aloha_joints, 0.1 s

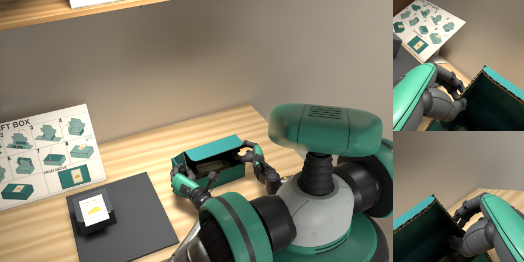R joints 40 45 -75 115 -40 -74 165, 534 -104 961, 83 47 -29, 54 -82 22, 21, tips 15 29 125, 24 67 125, 6 64 125, -10 40 65, -22 39 59. L joints 20 37 -53 115 -49 -65 154, 532 106 963, 85 -45 -27, -51 -83 -23, 3, tips 16 -41 123, 24 -61 126, 6 -57 125, -10 -43 56, -22 -42 51. Torso joints 298. Base. Camera -410 470 1912, 72 -32 -61, -43 -90 -4
[0.346, 0.641, -0.923, 2.005, -0.855, -1.131, 2.685, 0.03, 0.016, -0.041, 0.123, 0.024, -0.061, 0.126, 0.006, -0.057, 0.125, -0.010, -0.043, 0.056, -0.022, -0.042, 0.051, 0.707, 0.784, -1.315, 2.005, -0.698, -1.289, 2.885, 0.22, 0.015, 0.029, 0.125, 0.024, 0.067, 0.125, 0.006, 0.064, 0.125, -0.010, 0.040, 0.065, -0.022, 0.039, 0.059, 0.298, 0.000, 0.000, 0.000]

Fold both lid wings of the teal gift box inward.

[0.347, 0.641, -0.926, 2.005, -0.852, -1.126, 2.682, 0.00, 0.016, -0.050, 0.119, 0.022, -0.050, 0.122, 0.006, -0.055, 0.124, -0.010, -0.044, 0.056, -0.022, -0.042, 0.052, 0.658, 0.841, -1.273, 2.078, -0.702, -1.288, 2.860, 0.37, 0.015, 0.020, 0.125, 0.024, 0.075, 0.125, 0.007, 0.073, 0.125, -0.010, 0.040, 0.065, -0.021, 0.040, 0.058, 0.298, 0.000, 0.000, 0.000]
